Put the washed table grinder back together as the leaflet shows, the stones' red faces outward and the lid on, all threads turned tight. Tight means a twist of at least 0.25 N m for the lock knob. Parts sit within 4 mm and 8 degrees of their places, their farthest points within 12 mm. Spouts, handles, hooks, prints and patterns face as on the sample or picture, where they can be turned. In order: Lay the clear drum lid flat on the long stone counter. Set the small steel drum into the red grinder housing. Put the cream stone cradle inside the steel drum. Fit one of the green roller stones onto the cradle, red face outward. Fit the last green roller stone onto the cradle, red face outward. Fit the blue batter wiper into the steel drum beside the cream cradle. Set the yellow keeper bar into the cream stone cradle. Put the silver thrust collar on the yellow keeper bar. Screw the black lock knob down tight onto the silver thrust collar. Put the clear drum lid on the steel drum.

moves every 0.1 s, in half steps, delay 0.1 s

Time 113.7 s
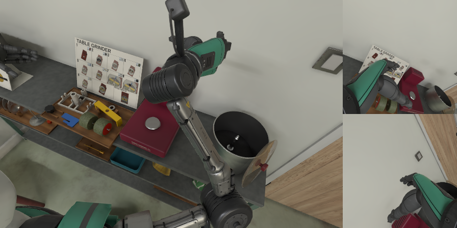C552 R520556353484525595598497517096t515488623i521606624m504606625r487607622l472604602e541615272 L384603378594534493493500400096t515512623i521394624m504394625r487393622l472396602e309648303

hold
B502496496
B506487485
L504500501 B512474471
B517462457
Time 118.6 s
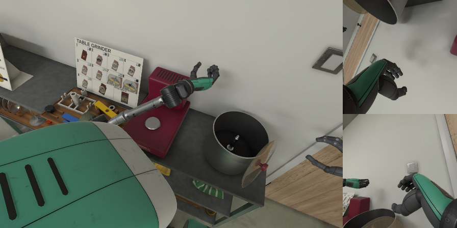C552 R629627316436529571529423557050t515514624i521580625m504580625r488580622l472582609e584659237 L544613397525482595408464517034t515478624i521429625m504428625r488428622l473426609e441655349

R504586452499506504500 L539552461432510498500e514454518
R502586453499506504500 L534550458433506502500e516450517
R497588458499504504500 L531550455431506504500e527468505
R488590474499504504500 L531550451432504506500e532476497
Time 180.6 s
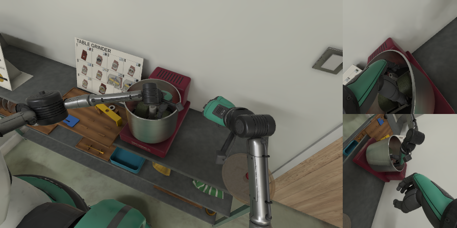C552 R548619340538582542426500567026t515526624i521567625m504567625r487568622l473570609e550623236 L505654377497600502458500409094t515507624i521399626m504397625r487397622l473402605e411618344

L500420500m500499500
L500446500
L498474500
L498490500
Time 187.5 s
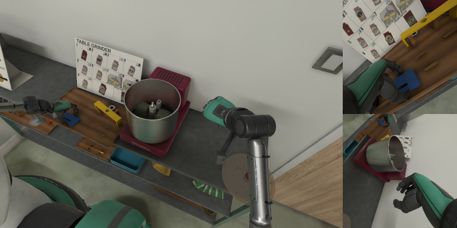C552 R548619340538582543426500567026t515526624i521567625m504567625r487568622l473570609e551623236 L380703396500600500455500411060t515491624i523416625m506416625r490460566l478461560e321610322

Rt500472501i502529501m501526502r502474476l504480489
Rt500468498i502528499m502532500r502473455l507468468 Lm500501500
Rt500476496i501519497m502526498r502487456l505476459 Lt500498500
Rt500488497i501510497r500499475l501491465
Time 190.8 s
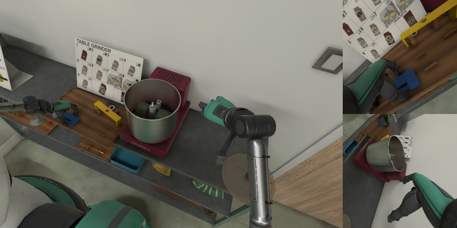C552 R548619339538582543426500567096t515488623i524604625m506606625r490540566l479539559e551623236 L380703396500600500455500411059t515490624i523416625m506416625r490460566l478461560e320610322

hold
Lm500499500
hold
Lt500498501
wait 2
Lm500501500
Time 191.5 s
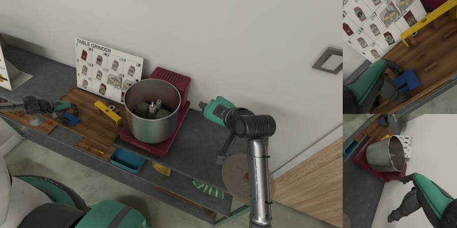C552 R548619340538582543426500567096t515488623i524604625m506606625r490540566l479539559e551623236 L380703396500600500455500411059t515490624i523416625m506415625r490460566l478461560e321610322

hold
hold
hold
hold
hold
hold
hold
hold
Lt500499500
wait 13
Lt500499500
hold
Lt500500499
hold
hold
Lt500499501
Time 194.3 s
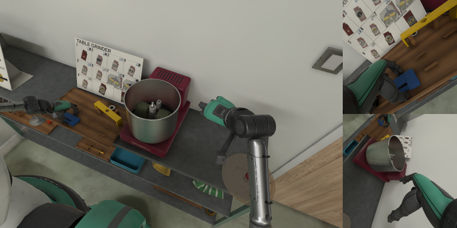C552 R548619340538582543426500567096t515488623i524604625m506606625r490540566l479539559e551623236 L380703396500600501455501411059t515491624i523417625m506417625r490460566l478461560e321610322

Lm501499501
hold
hold
hold
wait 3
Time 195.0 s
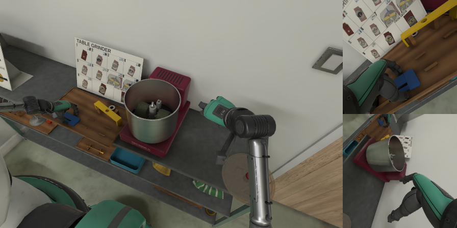C552 R548619340538582543426500567096t515488623i524604625m506606625r490540566l479539559e551623236 L380703396500600500455500411059t515490625i523416625m506416625r490460566l478461560e321610322

hold
Lm499500500
Lt499499500
hold
hold
hold
hold
Lm501500500
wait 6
Lm500500499
hold
hold
Lm500500501
hold
hold
Lt500500499
hold
hold
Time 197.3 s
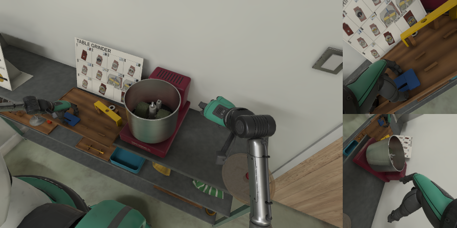C552 R548619340538582543426500567096t515488623i524604625m506606625r490540566l479539559e551623236 L380703396500600500455500411059t515490624i523416625m507416625r490460566l478461560e321610322

Lt500499500
hold
Lm499499500
Lt500499501
hold
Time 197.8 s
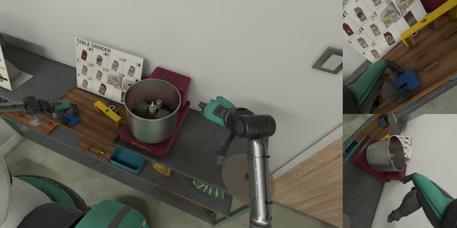C552 R548619340538582543426500567096t515488623i524604625m506606625r490540566l479539559e551623236 L380703396500600501455501411059t515491624i523416625m506416625r490460566l478461560e321610322

Lt500499501
hold
Lm501500500
hold
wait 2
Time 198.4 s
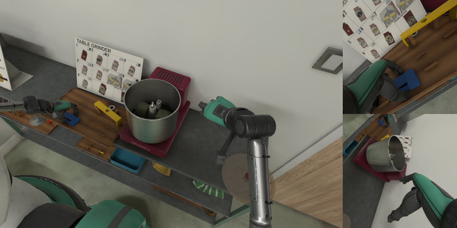C552 R548619340538582543426500567096t515488623i524604625m506606625r490540566l479539559e551623236 L380703396500600500455500411059t515490625i523416625m507416625r490460566l478461560e321610322

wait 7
Lt500500499
hold
hold
hold
hold
Lt500499501m499500501
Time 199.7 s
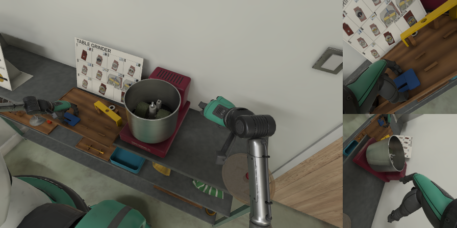C552 R548619340538582543426500567096t515488623i524604625m506606625r490540566l479539559e551623236 L380703396500600501455501411059t515490624i523416625m506416626r490460566l478461560e321610322

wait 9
Lm501500500
hold
hold
hold
hold
hold
Lm500499499
hold
hold
Lm500500501
hold
hold
hold
Lm499501500
hold
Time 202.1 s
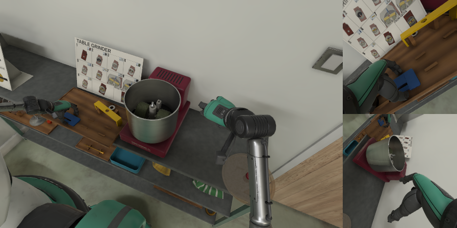C552 R548619340538582543426500567096t515488623i524604625m506606625r490540566l479539559e551623236 L380703396500600500455500411059t515490625i523416625m506416625r490460566l478461560e321610322

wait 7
Lt500500499
Lm501500500
hold
Lt500499500
hold
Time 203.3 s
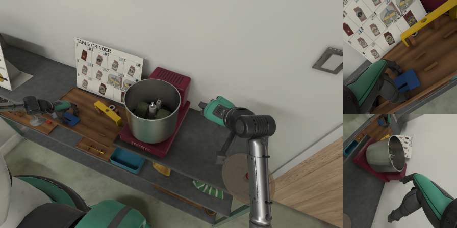C552 R548619340538582543426500567096t515488623i524604625m506606625r490540566l479539559e551623236 L380703396500600501455501411059t515491624i523416625m506416625r490460566l478461560e321610322

hold
Lt500499501
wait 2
Lt499499500
Lm499500500
hold
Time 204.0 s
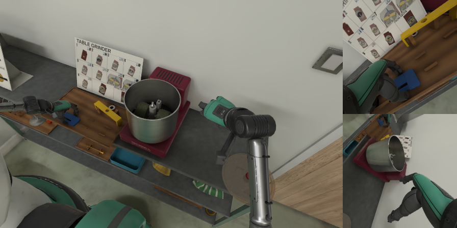C552 R548619340538582543426500567096t515488623i524604625m506606625r490540566l479539559e551623236 L380703396500600500455500411059t515490624i523416625m506416625r490460566l478461560e321610322

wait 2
Rt500504501i500499500m500499500 Lt500498500i500501500m500501500
R496498503t500511501i500493500m500493500 Lt500493500i500507500m500507500
R493498504500500502500t500516501i500489500m500488500 Lt500488500i500512500m500512500
R487496505501500504500t500514500i500491499m500488500 Lt500495500i500501500m500501500
R477494509502498508500t500512500i500490500m500488500 Lt501489499i500501499m500502499r500500498l501500498
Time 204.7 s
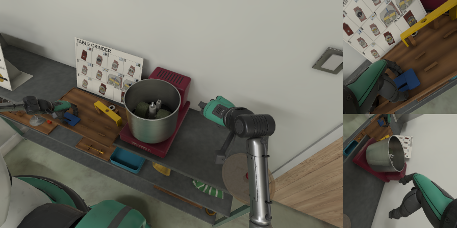C552 R547619340538582543426499567084t515499624i523596626m506599625r490540566l479539559e551623236 L380703396500600500455500411051t515489624i523423626m506422625r490460566l478461560e321610322

R468490513500496510500t500513500i500488500m500488500 Lt501486498i500502499m500502498r500500497
R457488517501496514500t500507500i500487500m500488500 Lm500504499l501500497
R449486521502496518500t500505500i500495500m500490500 L500504502t501487499i500505500m500504500r500500497
R446486524500496520500t500503500i500496500m500495500 L500502502m500505500r500500497l501500498
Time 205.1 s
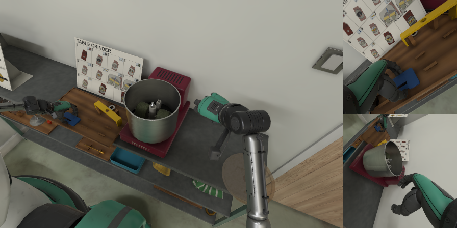C552 R541617342531584544425493565054t515514624i523582625m506583625r490540566l479539559e551623239 L380703396500600500455500411047t515485624i524423625m506423624r490460563l479461558e320610322

R445484522500496520500t500501500i500499500m501500500 Lr500500497l500500498
R445484522502494520500t501506500i500495500m500498500r500501498l500500499 L500500502t501487499i499506500m500506499r500500497l500500498
R445486522502494520500t500499500i500499500m500499500r500501500l501500500 L500494500i499506499l500500498
R445486522502496520500t500504500i500498500m500496500r500500499 L500482500r500499497l500499498
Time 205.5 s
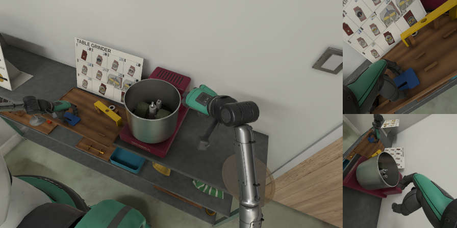C552 R528614346517588545424482563047t515516624i523578625m507579625r490540566l478539559e550625246 L380703396500600500455500411047t515485624i524423626m506423625r490460560l479460555e320610322

R445484522502496520500t500499500i500501500m500499500r500500501l500500501 L502466500
R445484520502494520500t500499500 L506436499498498500500
R445486520502494520500m500501500 L517408494495498497500r499499499l500499498
R445486520502496520500 L533398491492496493500
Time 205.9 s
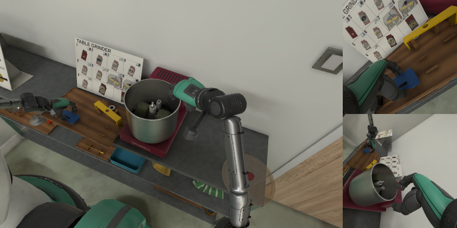C552 R516611351502589546425471560044t515517624i523577625m506576625r490540566l478539560e548628254 L381696396500600500456500410046t515484625i523423625m506423625r490459557l479460553e319606320

R445486520502496520500 L549402488488496490500
R445486520500494520500 L563408487483494487500r500498499
R445486522500494520500 L570414485480494484500
R445486522502496520500 L574416485478494484500
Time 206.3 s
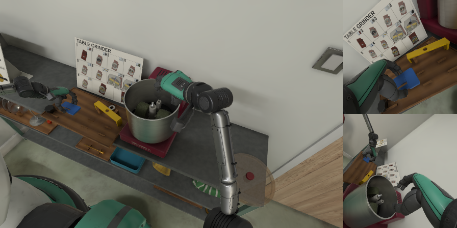C552 R503607355487588547428459557046t515516624i523577625m506577625r490540566l478539560e545630261 L390675393507599492459496409046t515484625i523423625m506423625r490458556l478459551e317602319

R445486522502496520500 L574418485478494484500
R445486520502494520500 L574418485480492484500
R445486520502494520500 L572418485480492484500
R445486522502496520500 L572418483480492484500e528498535
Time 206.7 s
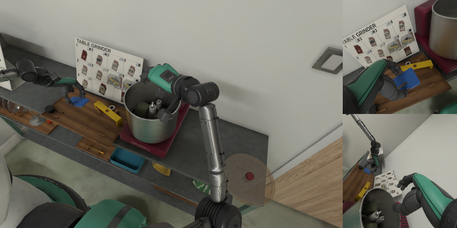C552 R491604360473584546433449554046t515516624i523577625m506577625r490540566l478539560e540633268 L407657390519596478463487408046t515484625i523423625m506423625r490457556l478459551e321603325

R445486522502496520500 L572418483482494483500
R445486520502496520500 L572418485482494483500
R445486520502496520500 L572420485482492483500
R445488520502496518500 L572420483482492483500
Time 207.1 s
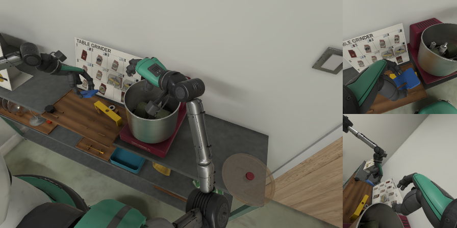C552 R478601364460579546439439551046t515516624i523577625m506577625r490540566l478539560e535636275 L423640386532589467465479409046t515484625i523423625m506423625r490457556l478459551e328603333

R447488519502496518500 L572420483482494483500
R455490518501496516500 L570422483482494481500
R464490514501496514500 L566426484484494483500
R475494507502498510500 L552442487487494488500
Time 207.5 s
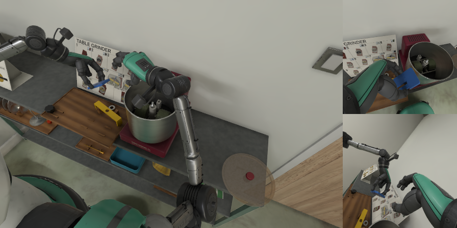C552 R467598369448573545446431549046t515516624i523577625m506577625r490540566l478539560e529638280 L439623382545579458467471410046t515484625i523423625m506423625r490457556l478459551e337603341

R485496505501498506500 L535462491492496491500
R492498502 L518482496t500488498
L506492499
L500498500500500498500
